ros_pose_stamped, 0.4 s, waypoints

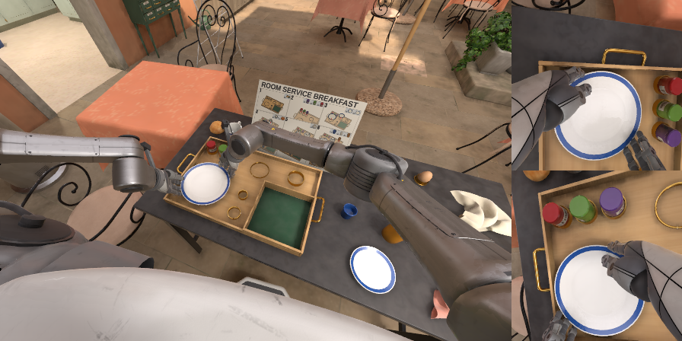R 494 296 929, -39 80 -46, 53 -22 -82, 39, tips 30 104 101, 28 153 107, 4 167 109, -19 157 105. L 452 334 931, 61 -65 -46, 0 -58 82, 39, tips 31 -105 101, 29 -155 104, 4 -165 110, -19 -157 105. Base. Head 14 54. Camera 126 22 1523, 56 14 -82, 25 -97 0
right_pose: {position: {x: 0.4943, y: 0.2957, z: 0.9292}, orientation: {x: -0.779, y: -0.352, z: 0.017, w: 0.518}}
right_gripper: {position: 0.0393}
right_thumb: {thumb_x: 0.0304, thumb_y: 0.1043, thumb_z: 0.1013}
right_index: {index_x: 0.0285, index_y: 0.1530, index_z: 0.1074}
right_middle: {middle_x: 0.0045, middle_y: 0.1666, middle_z: 0.1094}
right_ring: {ring_x: -0.0195, ring_y: 0.1570, ring_z: 0.1048}
left_pose: {position: {x: 0.4524, y: 0.3336, z: 0.9310}, orientation: {x: 0.841, y: 0.149, z: 0.283, w: 0.436}}
left_gripper: {position: 0.0390}
left_thumb: {thumb_x: 0.0305, thumb_y: -0.1051, thumb_z: 0.1006}
left_index: {index_x: 0.0289, index_y: -0.1551, index_z: 0.1043}
left_middle: {middle_x: 0.0043, middle_y: -0.1654, middle_z: 0.1104}
left_ring: {ring_x: -0.0186, ring_y: -0.1567, ring_z: 0.1050}
base: {forward: 0.0000, left: 0.0000, turn_left: 0.000}
head: {pan: 0.251, tilt: 0.949}

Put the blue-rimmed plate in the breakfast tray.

right_pose: {position: {x: 0.4922, y: 0.2973, z: 0.9293}, orientation: {x: -0.774, y: -0.350, z: 0.019, w: 0.528}}
right_gripper: {position: 0.0383}
right_thumb: {thumb_x: 0.0301, thumb_y: 0.1043, thumb_z: 0.1014}
right_index: {index_x: 0.0293, index_y: 0.1554, index_z: 0.1042}
right_middle: {middle_x: 0.0037, middle_y: 0.1653, middle_z: 0.1107}
right_ring: {ring_x: -0.0175, ring_y: 0.1490, ring_z: 0.1128}
left_pose: {position: {x: 0.4543, y: 0.3281, z: 0.9310}, orientation: {x: 0.835, y: 0.147, z: 0.286, w: 0.446}}
left_gripper: {position: 0.0239}
left_thumb: {thumb_x: 0.0304, thumb_y: -0.1053, thumb_z: 0.1008}
left_index: {index_x: 0.0288, index_y: -0.1548, index_z: 0.1043}
left_middle: {middle_x: 0.0045, middle_y: -0.1565, middle_z: 0.1195}
left_ring: {ring_x: -0.0185, ring_y: -0.1565, ring_z: 0.1052}
base: {forward: -0.0001, left: 0.0002, turn_left: 0.000}
